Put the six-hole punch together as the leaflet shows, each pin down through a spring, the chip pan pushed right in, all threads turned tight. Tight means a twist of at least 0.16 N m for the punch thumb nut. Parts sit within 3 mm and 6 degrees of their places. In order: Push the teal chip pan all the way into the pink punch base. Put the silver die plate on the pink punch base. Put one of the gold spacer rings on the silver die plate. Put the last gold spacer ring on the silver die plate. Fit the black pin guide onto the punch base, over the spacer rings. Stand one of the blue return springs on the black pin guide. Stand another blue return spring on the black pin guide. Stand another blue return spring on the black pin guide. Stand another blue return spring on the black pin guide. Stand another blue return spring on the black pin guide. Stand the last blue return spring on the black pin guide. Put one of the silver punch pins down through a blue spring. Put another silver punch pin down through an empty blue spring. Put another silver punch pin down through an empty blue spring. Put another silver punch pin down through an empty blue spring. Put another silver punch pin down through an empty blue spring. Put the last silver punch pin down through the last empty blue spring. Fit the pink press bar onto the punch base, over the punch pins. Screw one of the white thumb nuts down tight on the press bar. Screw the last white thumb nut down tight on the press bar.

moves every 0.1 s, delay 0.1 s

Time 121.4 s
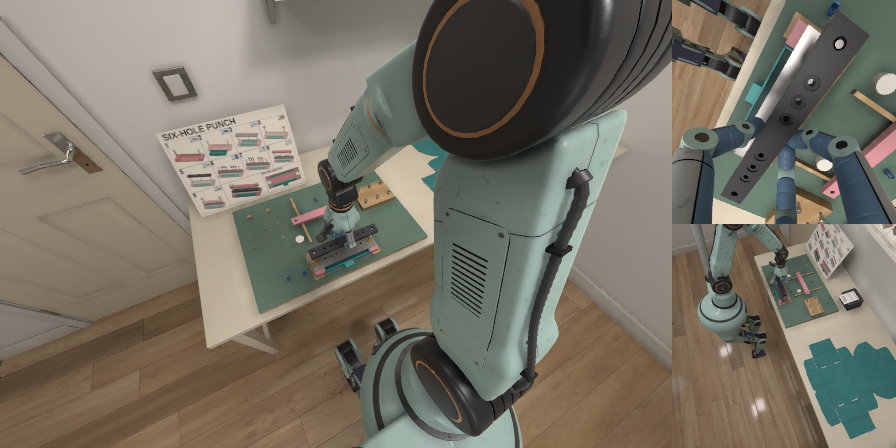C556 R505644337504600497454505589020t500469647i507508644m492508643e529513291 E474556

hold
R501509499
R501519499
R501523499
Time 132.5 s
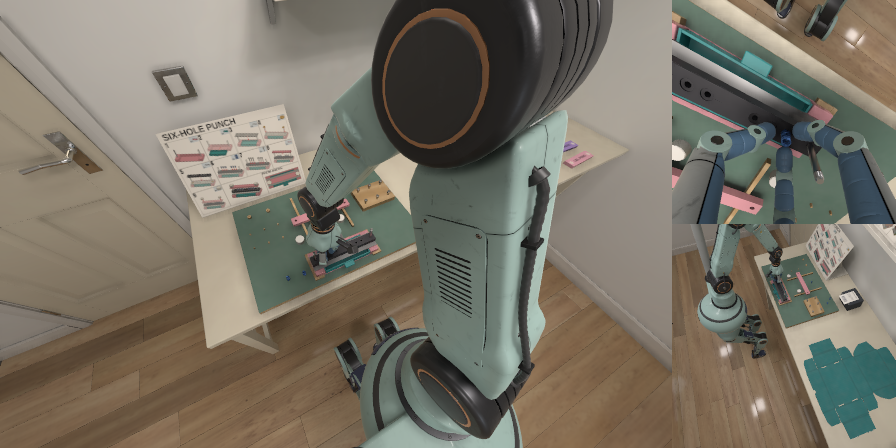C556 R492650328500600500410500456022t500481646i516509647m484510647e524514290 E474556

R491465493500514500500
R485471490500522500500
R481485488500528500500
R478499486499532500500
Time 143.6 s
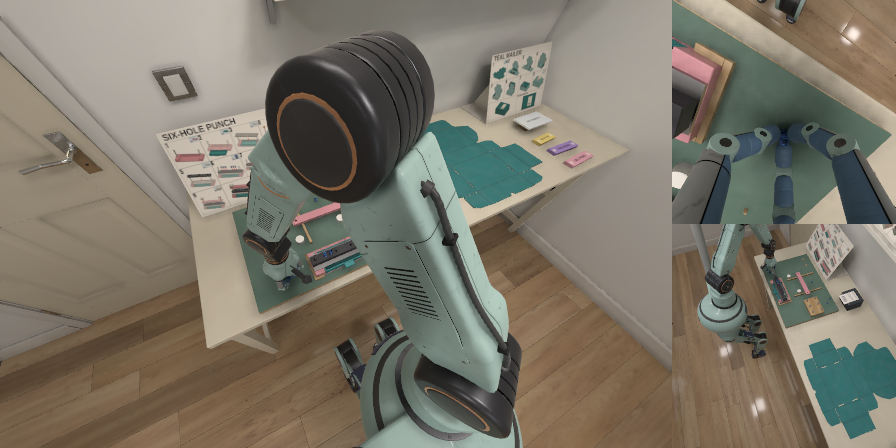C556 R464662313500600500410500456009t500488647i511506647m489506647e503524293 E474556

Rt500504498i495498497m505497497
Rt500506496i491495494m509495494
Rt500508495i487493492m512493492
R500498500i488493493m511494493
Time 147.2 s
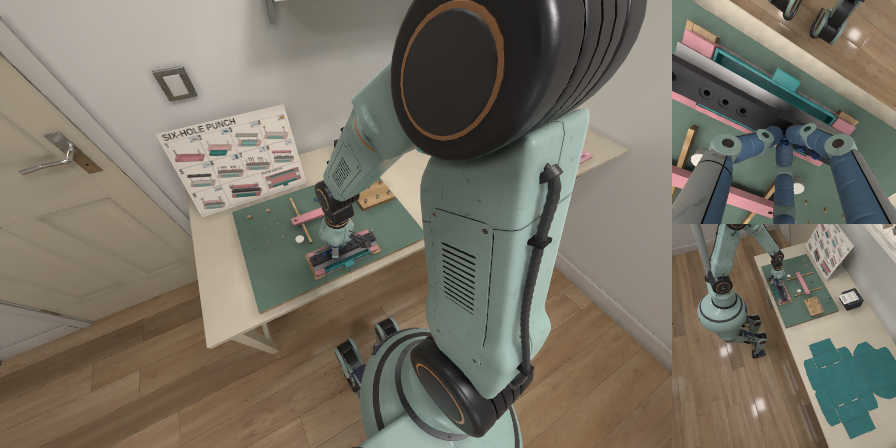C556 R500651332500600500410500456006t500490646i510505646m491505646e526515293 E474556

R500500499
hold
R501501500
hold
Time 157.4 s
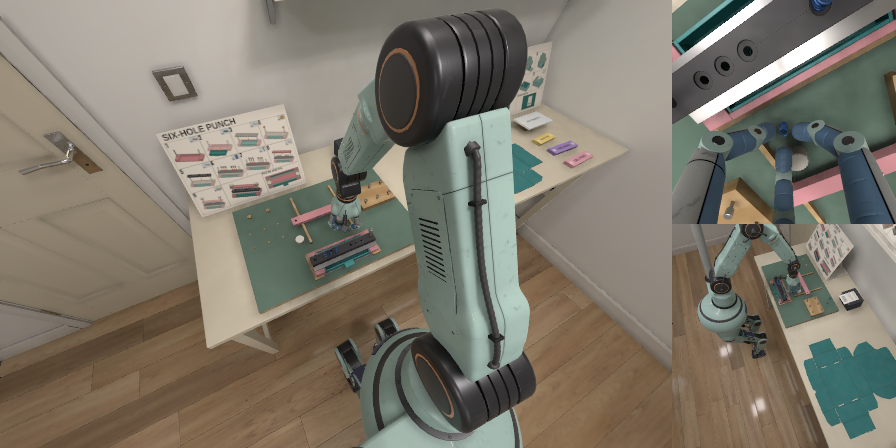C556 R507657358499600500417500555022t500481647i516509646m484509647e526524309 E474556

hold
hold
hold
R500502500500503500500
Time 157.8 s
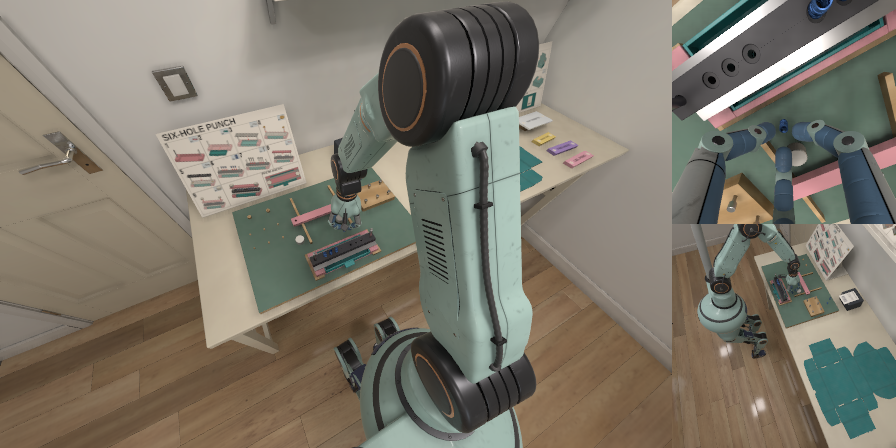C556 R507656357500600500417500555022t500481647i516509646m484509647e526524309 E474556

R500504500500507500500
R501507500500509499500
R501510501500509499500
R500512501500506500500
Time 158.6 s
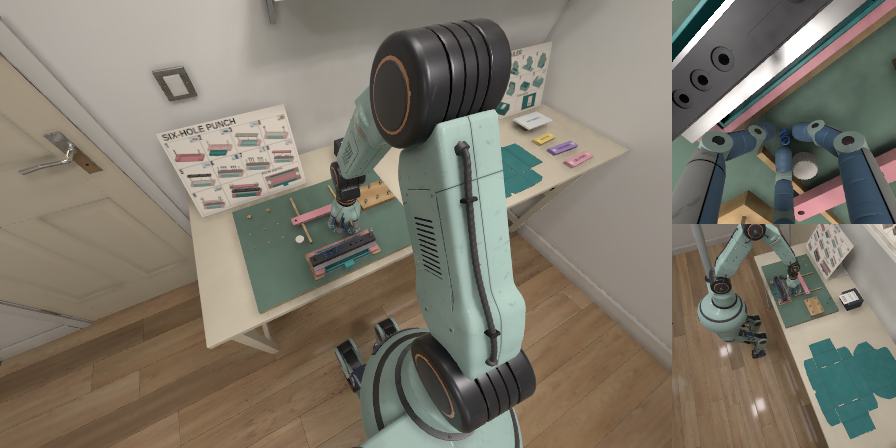C556 R508662358500600500426501567022t500481647i516509646m484509647e524527312 E474556

hold
Rt500506500i497498501m505498500
hold
Rt500506500i496498500m505497500
Rt500506500i495497500m505497500
Rt500506500i495497500m505497500
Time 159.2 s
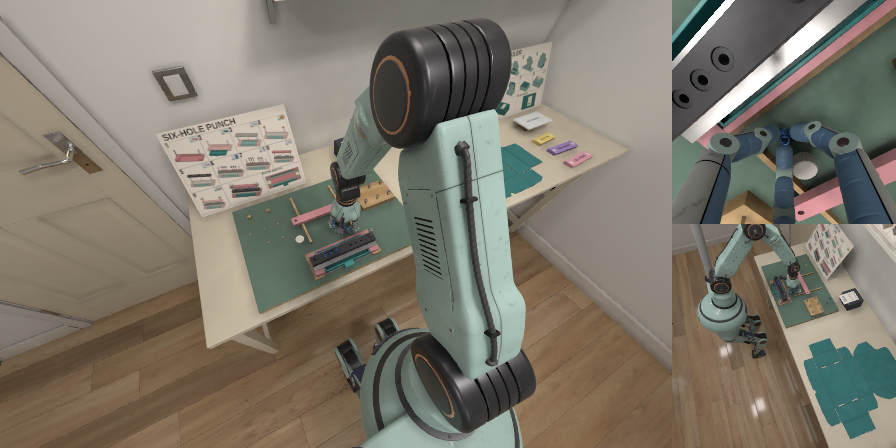C556 R508662358500600500426501567011t500488647i513507647m488507647e524527312 E474556

Ri495497500m505497500
Rt500503498i495498497m505497497
Rt500507496i491495494m509495494
R500499500t500510494i488493492m512493492
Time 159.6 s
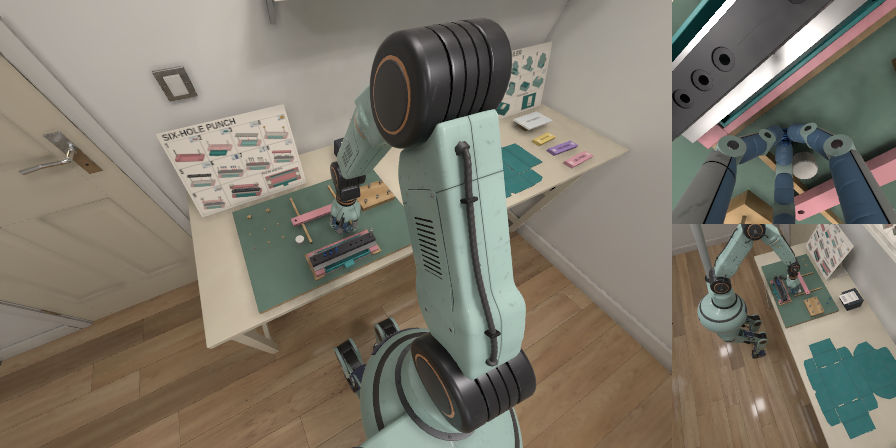C556 R508662358500600500426501567007t500490648i511506648m490506648e524527312 E474556

R501490498t500509495i488494493
R503479495500499500500m511494493
R510472487500497500500
R518471478500495500500
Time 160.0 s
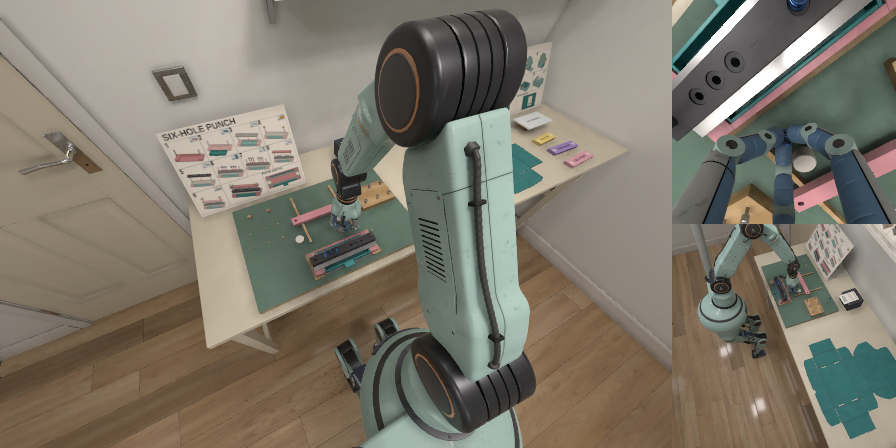C556 R509656356500600500425500566005t500492646i511506647m491505647e527521306 E474556

R523476471500493500500
R524484469500492500500
R518497476499494500500
R512508485499496500500
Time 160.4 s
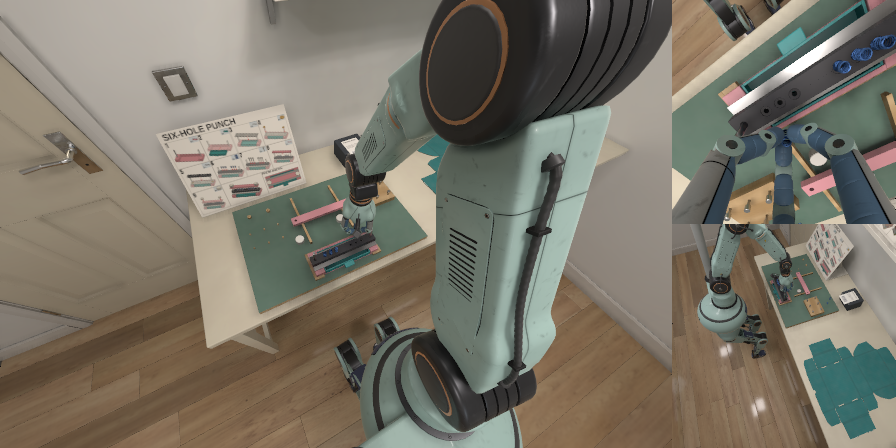C556 R518647344500600501418499558005t500492646i511506647m491505646e533513295 E474556

R506509494
hold
hold
R499500500500500499500m511496494
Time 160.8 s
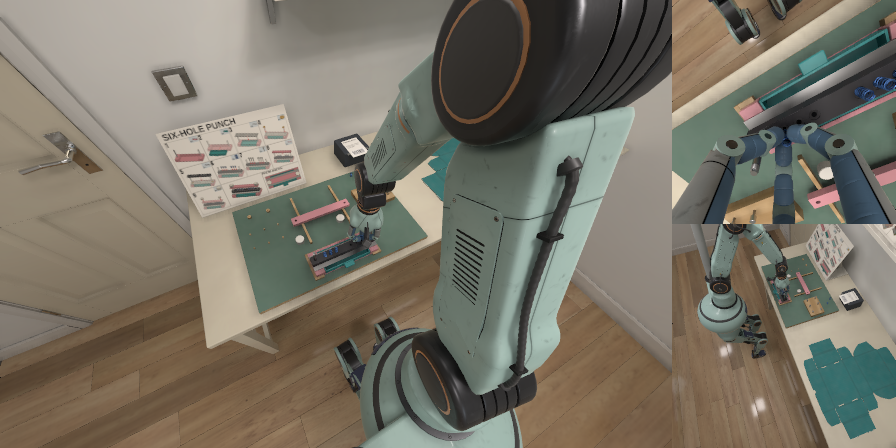C556 R521650341500600500417500556005t500492646i511506647m491505646e533514295 E474556

hold
R500500500
R500499500
R499494502
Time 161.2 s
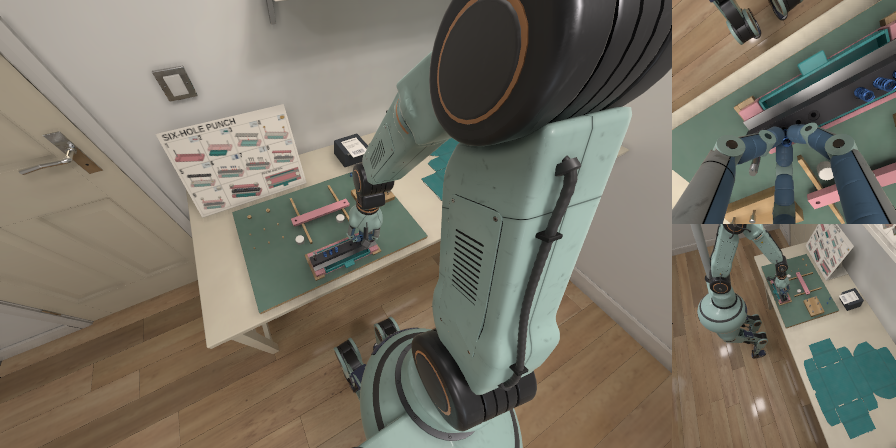C556 R520650341500600500417500556005t500492646i511506647m491506647e533514295 E474556

R496491506
R489499514
R482509522
R479515526500500501500
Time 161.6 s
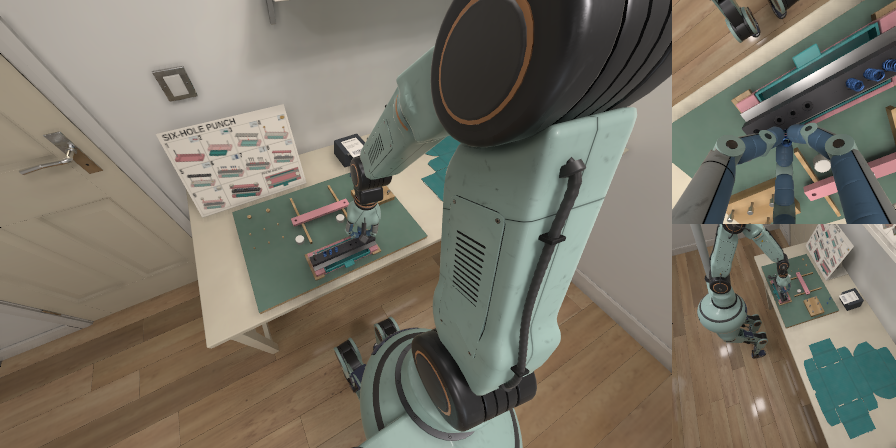C556 R517648346501600500417501556005t500492646i511506647m491506647e531516299 E474556

R480517525
R484521521
R487523516
R493520509
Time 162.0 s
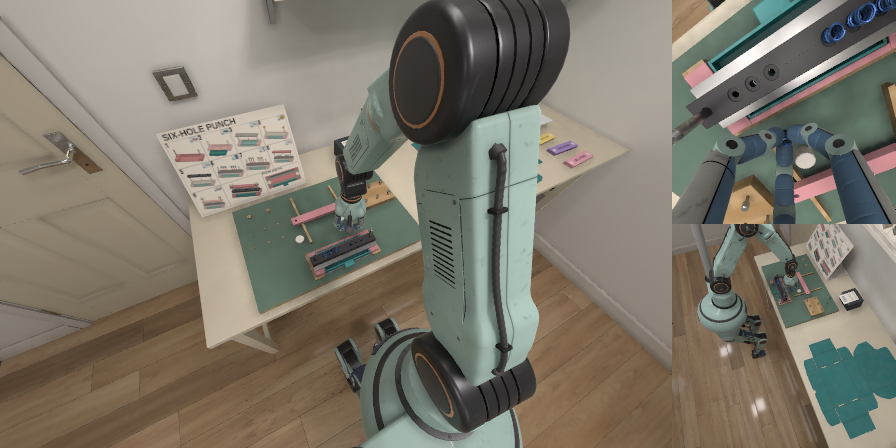C556 R509657355500600499417500556005t500492646i511506647m491506647e526524309 E474556

R498515503
R500508500
hold
hold
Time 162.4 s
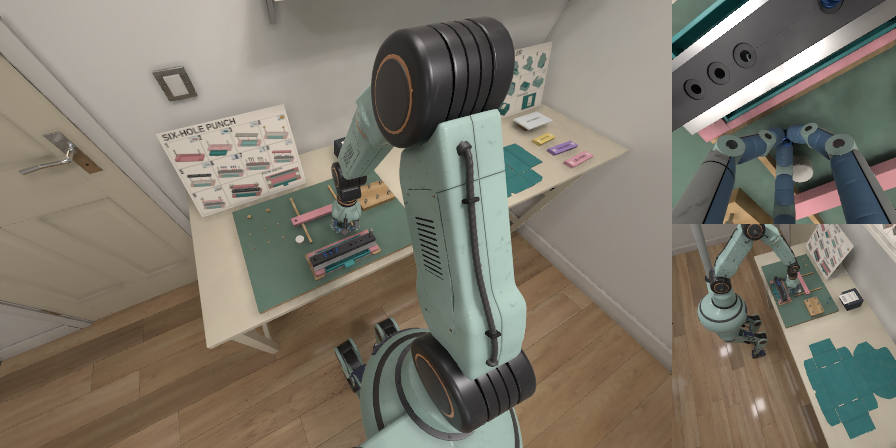C556 R508662357500600500417500556005t500492646i511506647m491506647e525527312 E474556

hold
Rt500503498i493497496m506497497
Rt500499500i499500500m501500500
Rt500498500i502501500m498501500
Rt500497500i504502500m496502500
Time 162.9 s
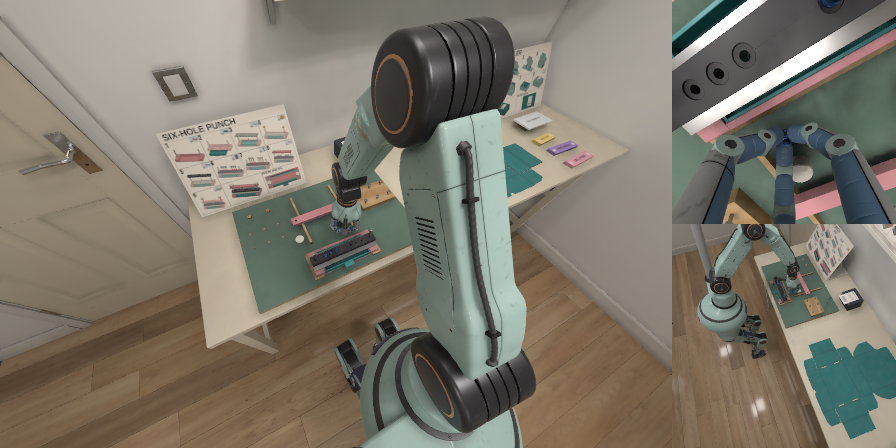C556 R508662357500600500417500556008t500490647i512506647m490506647e525527312 E474556

Rt500491499i507504499m493504499
Rt500492500i505503500
Ri502501500m497502500
hold
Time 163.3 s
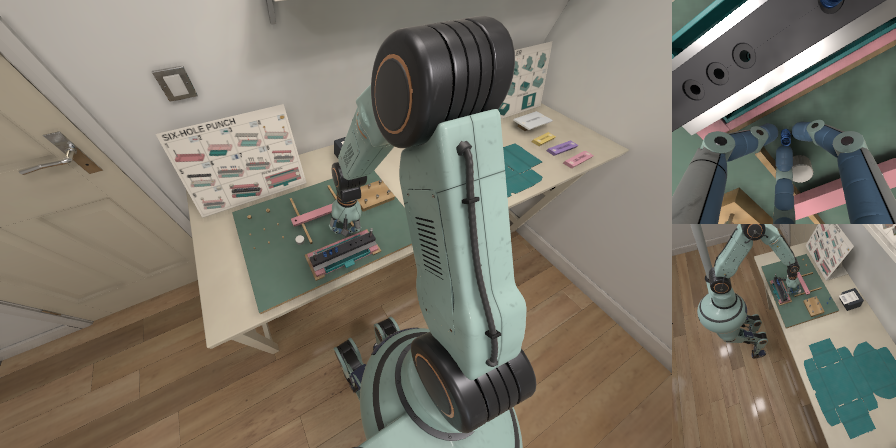C556 R508662357500600500417500556022t500482646i517510647m484510646e525527312 E474556

R500495500i499500500
R500487500
R500485500
R499488500
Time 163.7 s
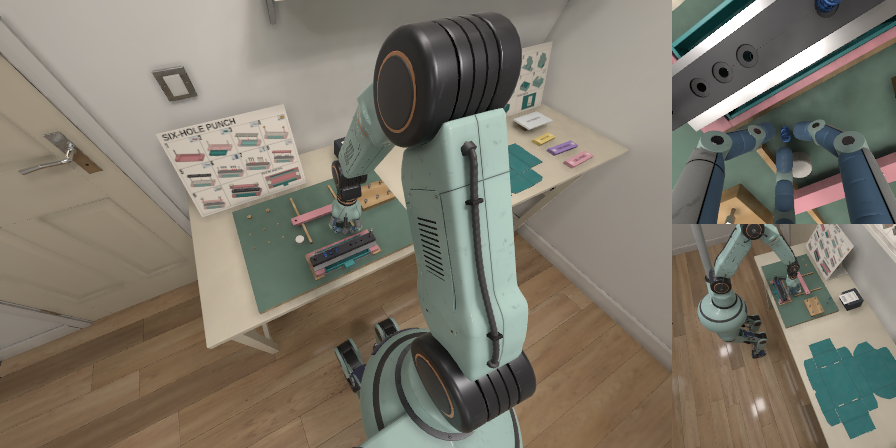C556 R508659357500600500417500556023t500481647i517510647m484510646e526524309 E474556

R499493500
hold
hold
hold
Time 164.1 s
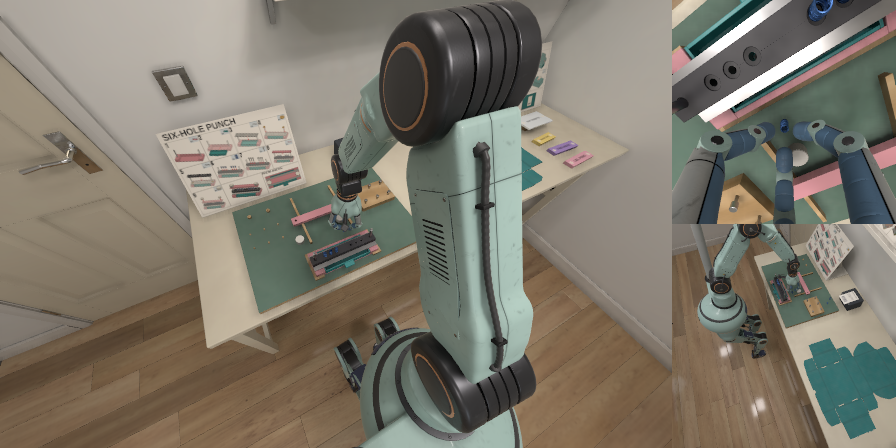C556 R508656357500600500417500556023t500481647i517510647m484510646e526523308 E474556

R499507501
R499513501
R500514501
R500512500
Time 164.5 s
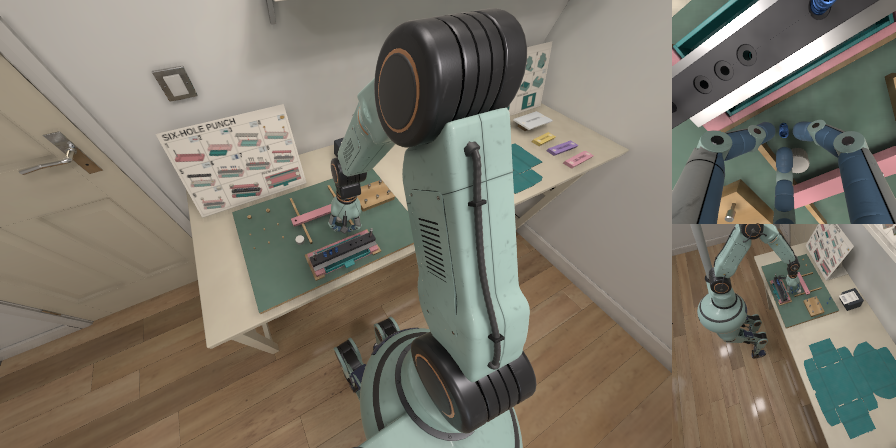C556 R507661357500600500417500556023t500481647i517510647m484510646e525526311 E474556

R500507500
R500502500
hold
hold
Rt500505500i495497500m504497500
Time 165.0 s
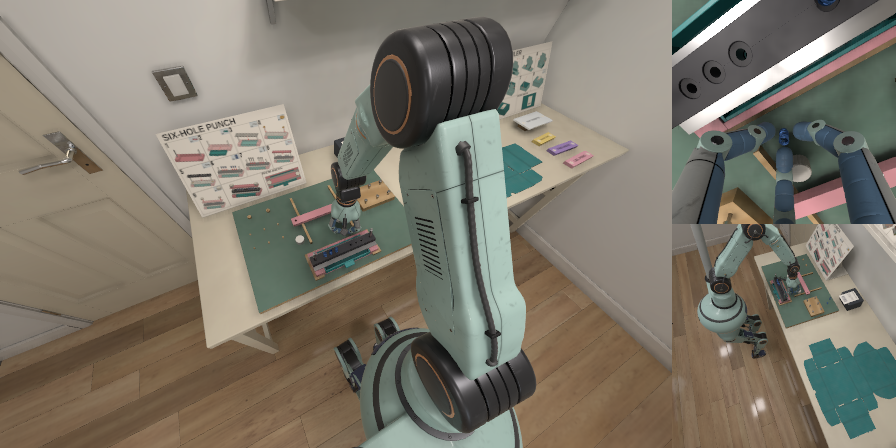C556 R507662357500600500417500556023t500481647i517510647m484510646e525527312 E474556

hold
Rt500505500i495497500m504497500
Rt500505500i495497500m504497500
Rt500505500i495497500m504497500
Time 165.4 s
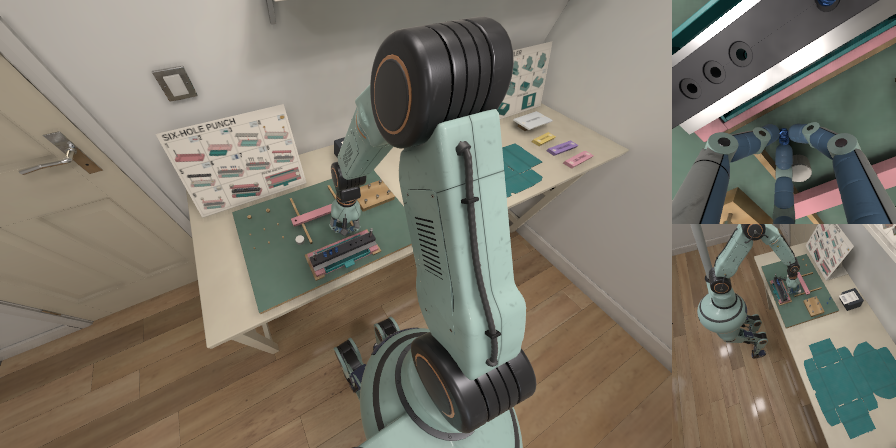C556 R507662357500600500417500556010t500487647i511506647m488507647e525527312 E474556

Rt500505500i495497500m505497500
Rt500502499i497498498m503499499
Rt500505497i492496495m507497496
Rt500508495i489493492m510494493
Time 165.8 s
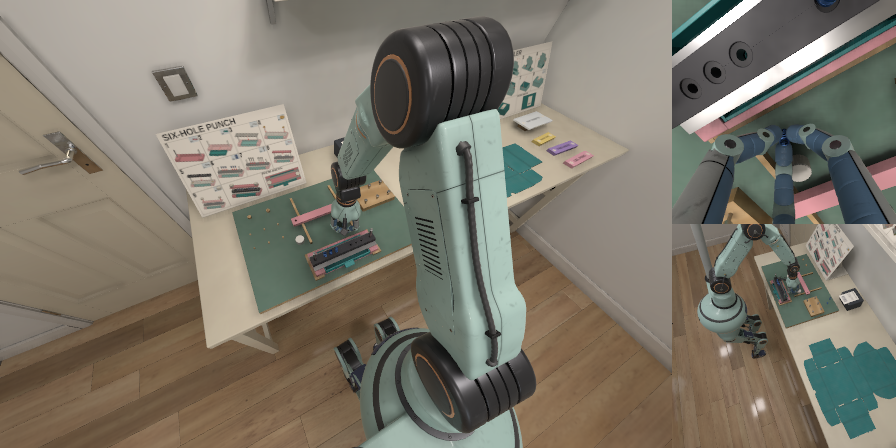C556 R507662357500600500417500556007t500489647i510506647m490506647e525527312 E474556

Rt500509495i488493493m511494493
R500498500
R501489498
R503480495
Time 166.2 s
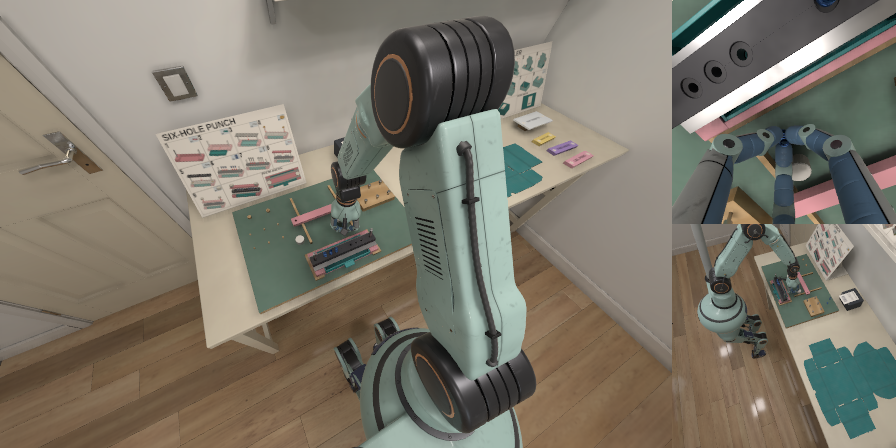C556 R508660357500600500417500556006t500490646i509505647m490506646e525526311 E474556

R510473487
R518472478499500500500
R523476472
R524483470
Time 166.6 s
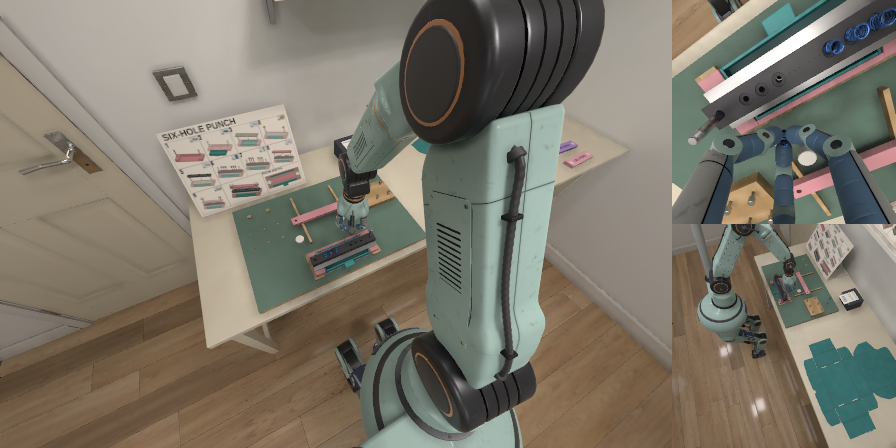C556 R514649348499600500417499556006t500490646i509505647m490506646e531516299 E474556

R519497477
R512508485
R505509494
hold
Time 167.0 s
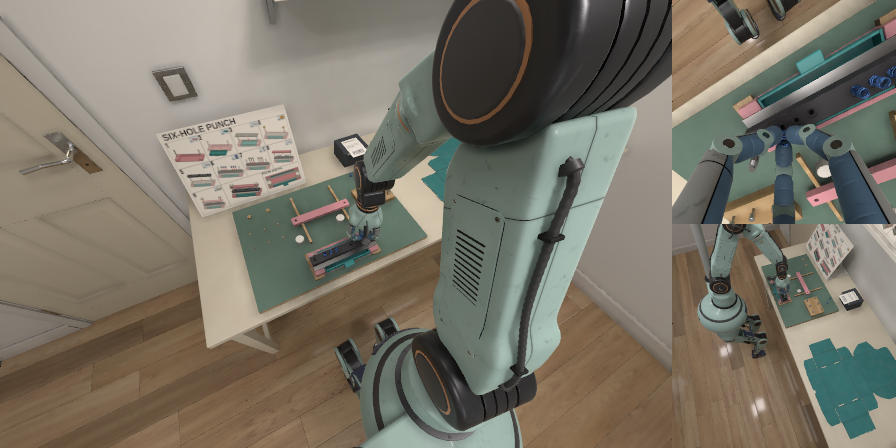C556 R520650341499600500417500556006t500490646i509505647m490506646e533514295 E474556

R500500500
hold
hold
R500502500
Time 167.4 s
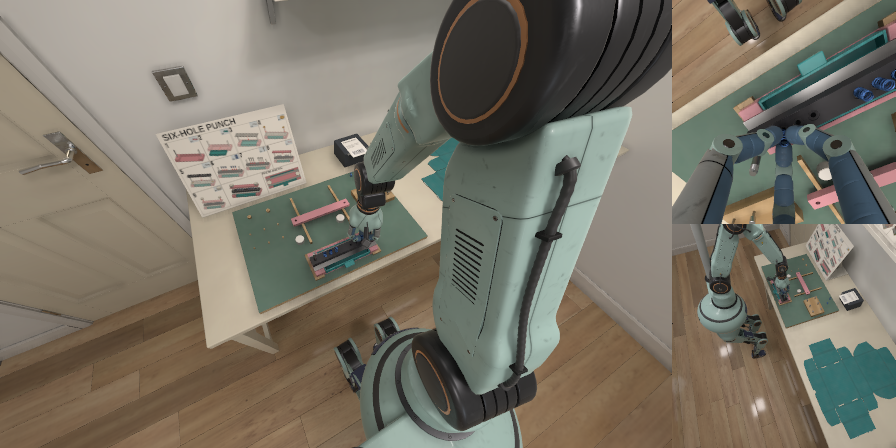C556 R520650341500600499417500556006t500490646i509505647m490506646e533514296 E474556

R499503500501500499500
R499503500
R500503500
hold
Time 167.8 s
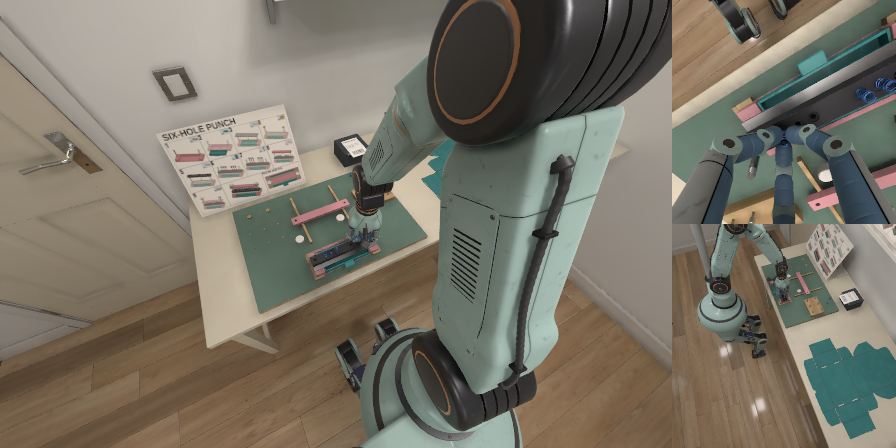C556 R520651341500600500417500556006t500490646i509505647m490506646e533514296 E474556

R501501501
hold
R499500500
hold
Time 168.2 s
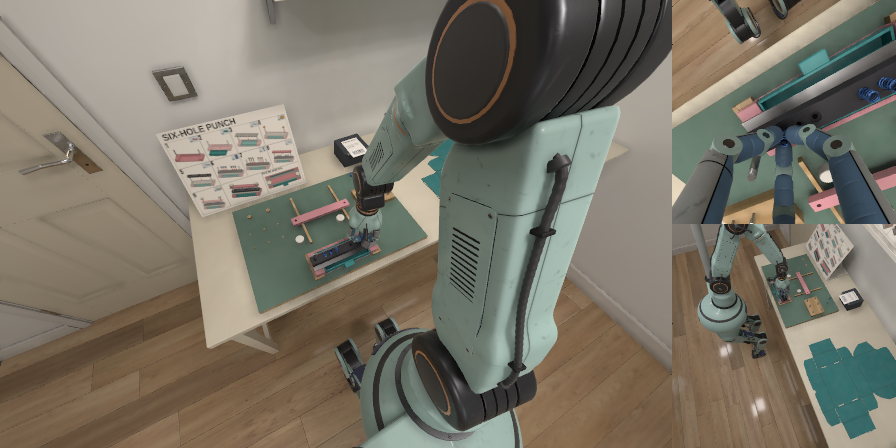C556 R520651341500600500417500556006t500490646i509505647m490506646e533515297 E474556

R499500499
R500501499
R501501499
hold
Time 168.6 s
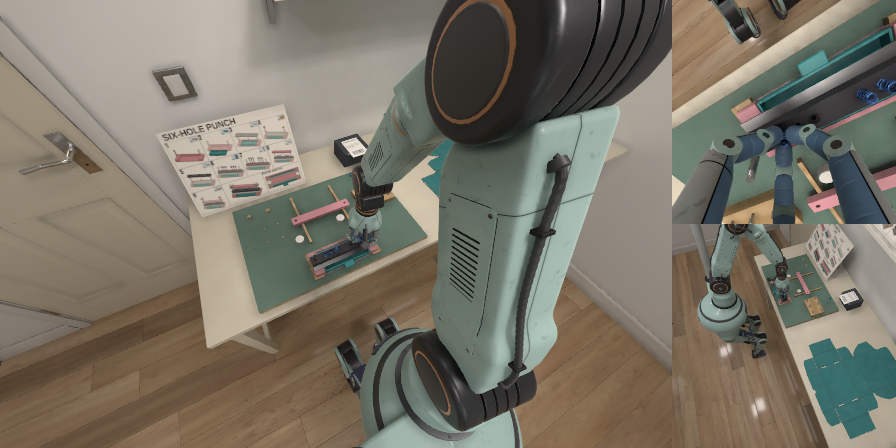C556 R520651341500600500417500556006t500490646i509505647m490506646e533515297 E474556

R500500501
hold
R500501500
hold
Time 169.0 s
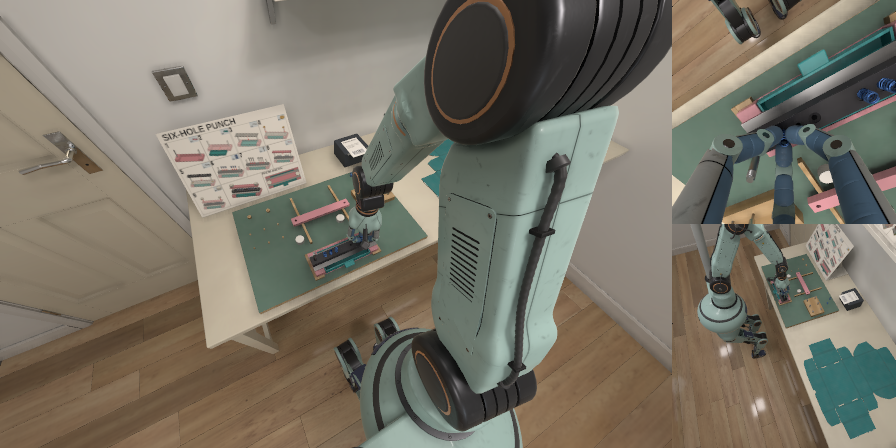C556 R520652341500600500417500556006t500490646i509505647m490505646e533515297 E474556

R500500500
hold
hold
Rt500504498i494496497m505497497
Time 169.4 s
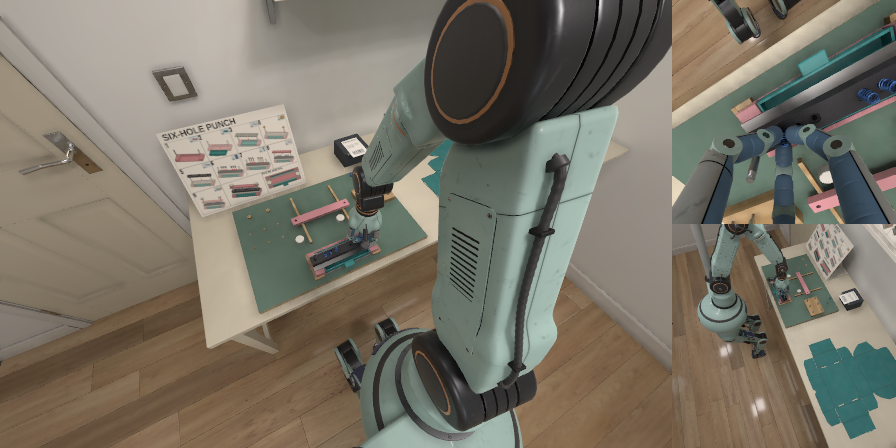C556 R520652341500600500417500556006t500490646i509505647m490506646e533515297 E474556

Rt500501500i499500500m501500500
Rt500498500i502501500m498501500
Rt500496500i504502500m497502500
Rt500492499i507504499m494504499
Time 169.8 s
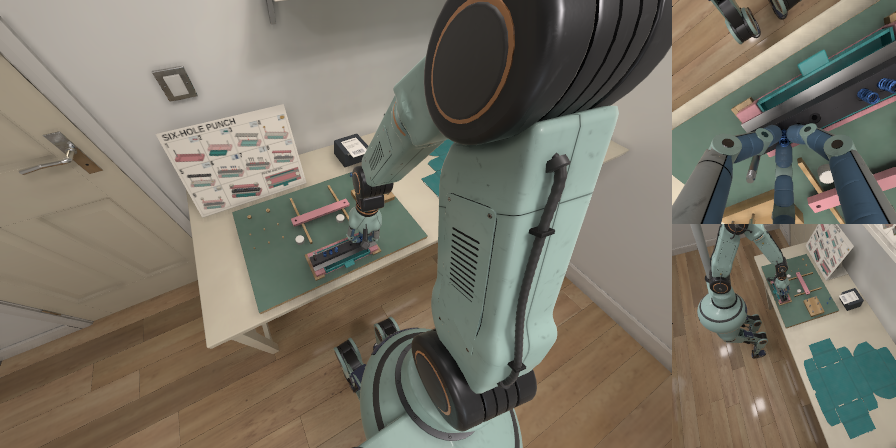C556 R520652341500600500417500556011t500487647i511506647m488507647e533515297 E474556

Rm495503500
Rt500496500i504502500
hold
R500493500
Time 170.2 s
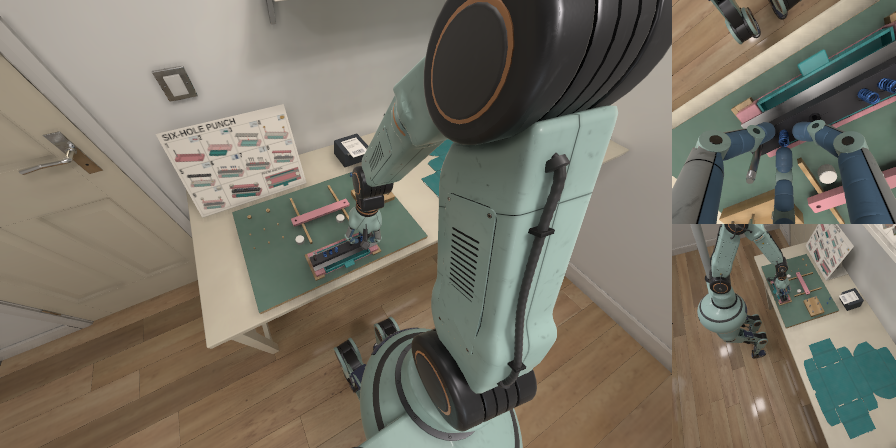C556 R520652341500600500417500556023t500481646i517509647m484510646e533515297 E474556

R500482501
R501475511
R502474527
R503484540
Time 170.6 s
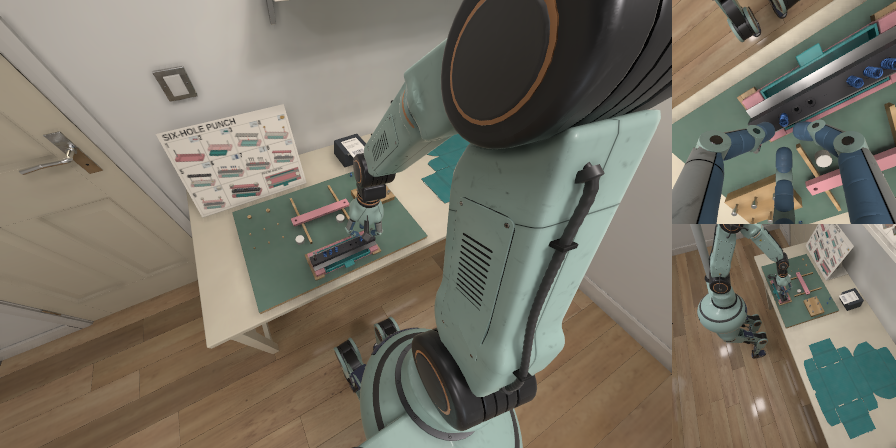C556 R521642347500600500417500556023t500481646i517509647m484510646e534512293 E474556

R503497547
R503505549
R504509549
R504510549
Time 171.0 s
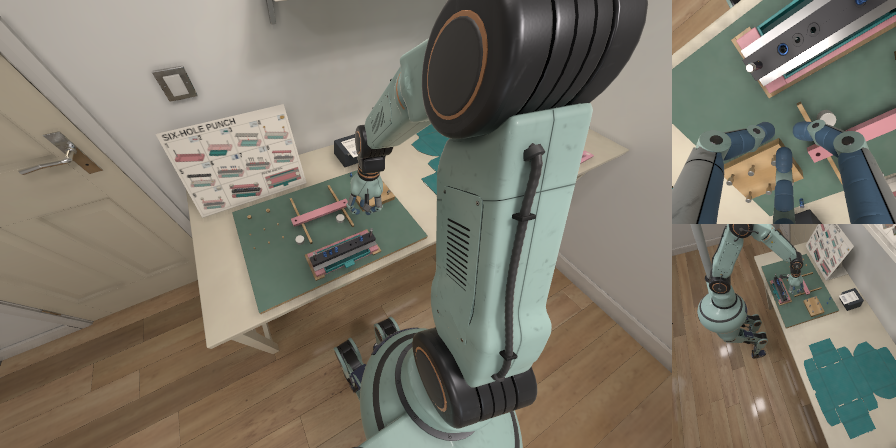C556 R522643368500600499417501556023t500481646i517509647m484510646e534520306 E474556

R503511549
R503511549
R503511549
R504510550
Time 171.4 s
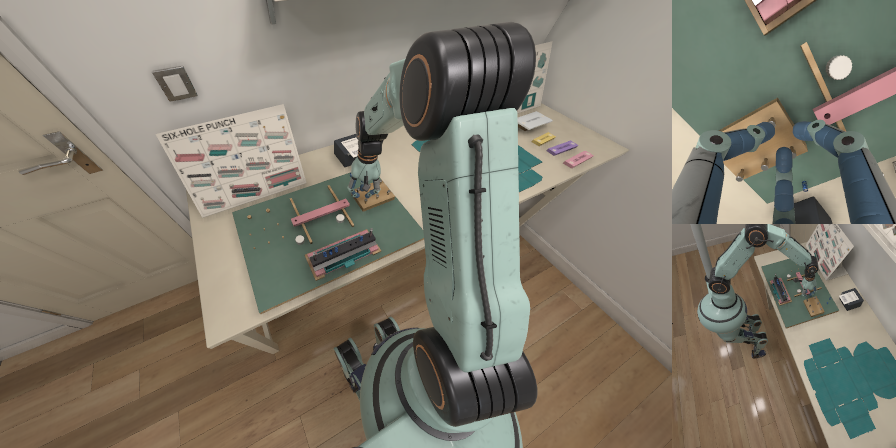C556 R524647389501600499417501556023t500481646i517509647m484510646e533532321 E474556

R504510550
R503511550
R503511549
R503512542
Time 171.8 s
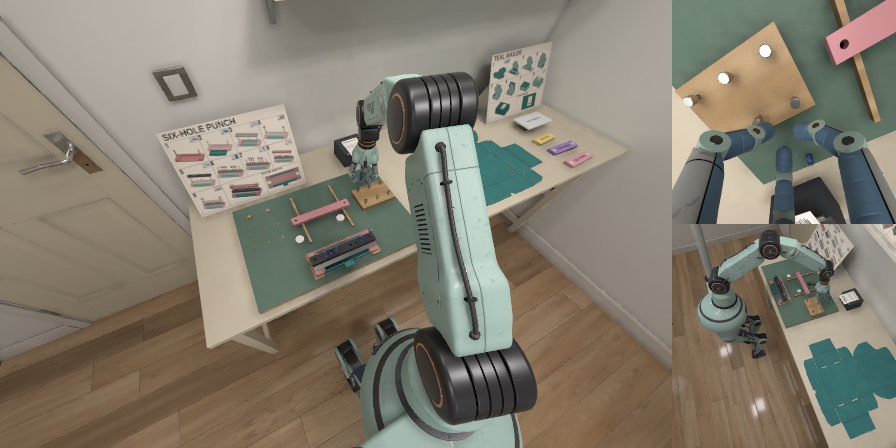C556 R525652412501600499417501556023t500481646i517509647m484510646e534550335 E474556

R502514532
R501512520
R500506508
hold
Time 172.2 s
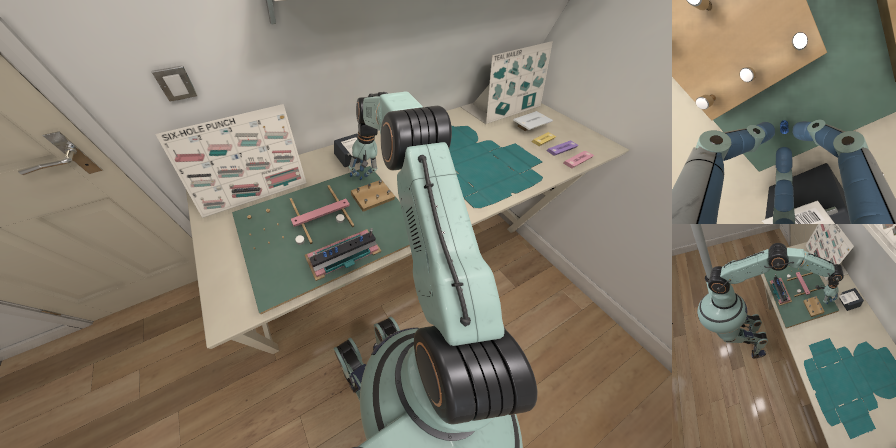C556 R526657421501600500417501556023t500481646i517509647m484510646e535562341 E474556

hold
R500507500500499501500
R500514501
R501514501
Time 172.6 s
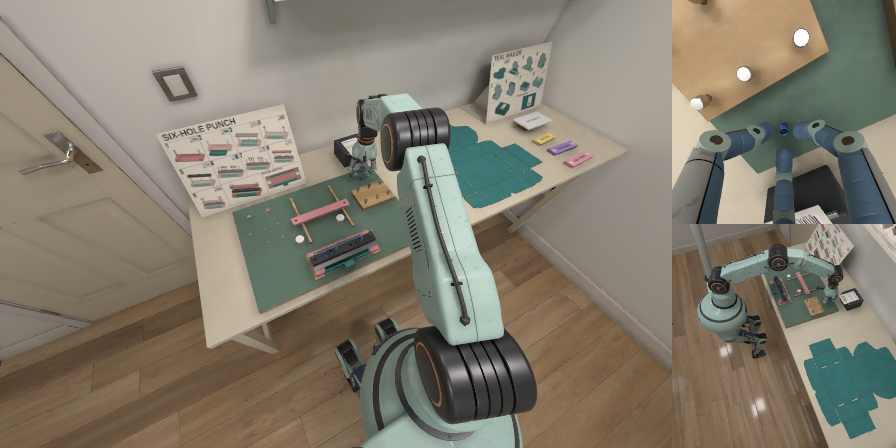C556 R526660421500600500417500555023t500481646i517509647m484510646e535564341 E474556

R500511501
R500507500
hold
hold
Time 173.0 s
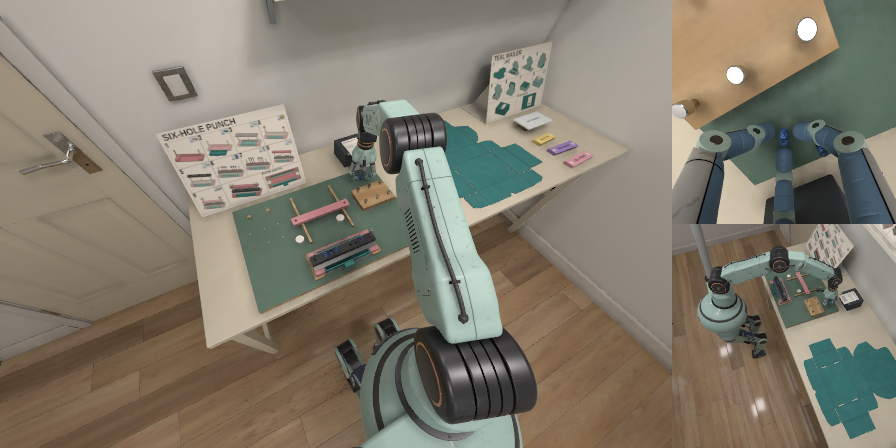C556 R526663421500600500417500555023t500481646i517509647m484510646e535566342 E474556

hold
Rt500505500i495498500m504498500
hold
Rt500505500i495497500m504497500
Rt500505500i495497500m504497500
